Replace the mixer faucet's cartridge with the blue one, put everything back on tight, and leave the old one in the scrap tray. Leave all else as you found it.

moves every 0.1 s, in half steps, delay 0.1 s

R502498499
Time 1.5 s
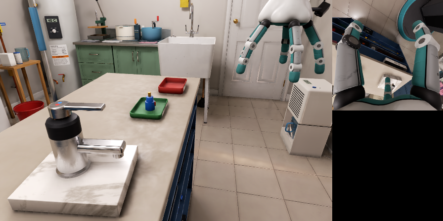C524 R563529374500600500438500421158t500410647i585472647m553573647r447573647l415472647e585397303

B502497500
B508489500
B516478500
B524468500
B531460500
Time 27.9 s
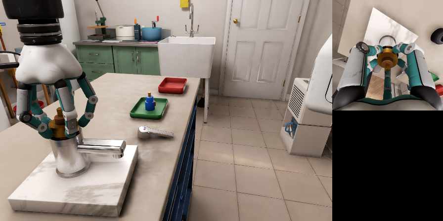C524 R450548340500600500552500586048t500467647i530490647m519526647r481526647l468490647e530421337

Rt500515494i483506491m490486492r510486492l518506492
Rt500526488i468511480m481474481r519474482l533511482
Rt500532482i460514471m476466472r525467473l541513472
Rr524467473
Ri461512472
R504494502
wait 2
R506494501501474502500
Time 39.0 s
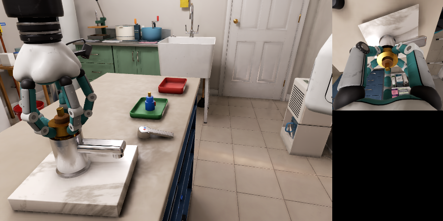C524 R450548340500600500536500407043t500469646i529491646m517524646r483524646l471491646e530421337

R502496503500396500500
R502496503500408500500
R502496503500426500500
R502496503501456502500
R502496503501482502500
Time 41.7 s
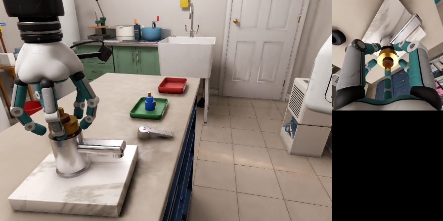C524 R450548340500600501466501406061t500461646i536488646m523531647r477531646l463488647e530421337

R503498500500604500500
R503498500500604500500
R503498500500604500500
R503498500500604500500
R503498500500604500500
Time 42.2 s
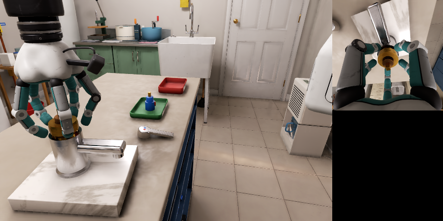C524 R450548340500600500401500484061t500461646i536488646m523531647r477531646l463488647e530421337

R503498500500604500500
R503498500500604500500
R503496500501604502500
R503496500500602503500
R503498500498602501500
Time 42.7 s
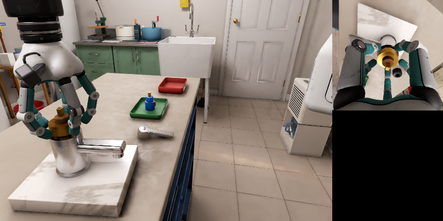C524 R450548340500600501431500573061t500461646i536488646m523531647r477531646l463488647e530421337

R503498500500604500500
R503498500500604500500
R504498499500602500500
R504498499500590500500
R503498500500572500500
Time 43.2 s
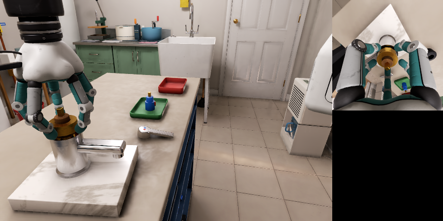C524 R450548340500600500520500598061t500461646i536488646m523531647r477531646l463488647e530421337

R503498500501542502500
hold
R502496499500502500500
hold
R503498500
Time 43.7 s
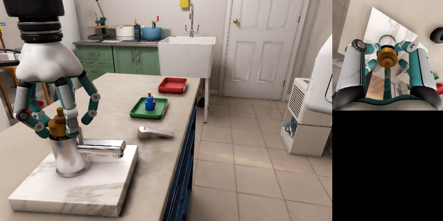C524 R450547340500600500552500585061t500461646i536488646m523531647r477531646l463488647e530421337

hold
hold
Rt500502501i497501501m498497500r501498501l503501500
R503498500500498500500t500504501i496501501m496496500r502497501l505502500
Rt500504500i495501500m496496500l505502500
Rt500506500i494502500m496495500r503495500l505502500
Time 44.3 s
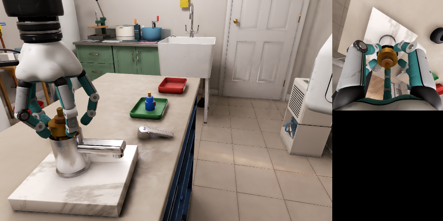C524 R450548340500600500552500586057t500463647i535489647m521529647r478530647l466489647e530421337

Rt500506500i494502500m497495500r504495500l505502500
Rt500505500i494502500m497495500r504495500l505502500
R503498500498498501500t500500499i499500499m500499499r504495499l501500499
R503498500498490501500t500507497i490503496m495492496r505493496l509502496
R503498500500470500500t500517492i477507488m486481488r513482489l523507488
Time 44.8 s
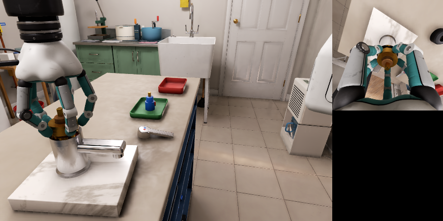C524 R450547340500600500550500586047t500467647i530490648m518526647r481525647l469490647e530421337

R503498500501444502500t500527487i465511479m480471480r520473480l534511480
R503496500501420502500t500528485i463512476m479470477r522471478l536512477
R503496500500404500500i464511477m479470478l535512478
R503496500500398500500
R503494500500396500500
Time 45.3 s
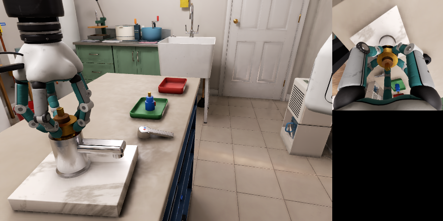C524 R450548340500600500487500599043t500470646i529491646m517524646r482524646l471491646e530421337

R503494500500396500500l535511478
R503496500500396500500
R504496502500396500500
R504496502500396500500
R504496502500396500500
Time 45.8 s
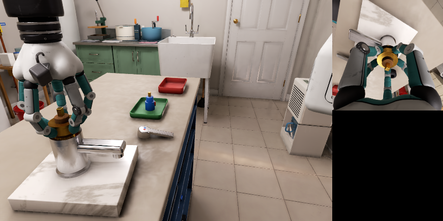C524 R450548340500600500411500545043t500470646i529491647m517524646r483524646l471491646e530421337

R504496502500396500500
R504496502500396500500
R504496502500396500500
R504496502501396502500
R504496502501396502500
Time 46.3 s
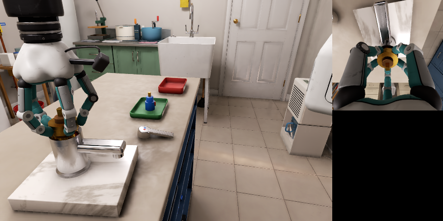C524 R450548340500600500412500452044t500470646i529491647m517524646r483524646l471491646e530421337

R504496502500396500500
R504496502502396499500
R504496502502396499500
R504496502500396500500
R502496503500396500500
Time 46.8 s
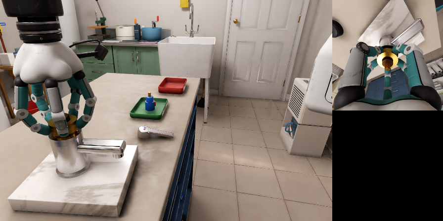C524 R450548340500600500490500400044t500470646i529491646m517524646r483524646l471491646e530421337

R502496503501396502500
R504496502501396502500
R502496503500396500500
R501496502500398500500
R501496502500412500500
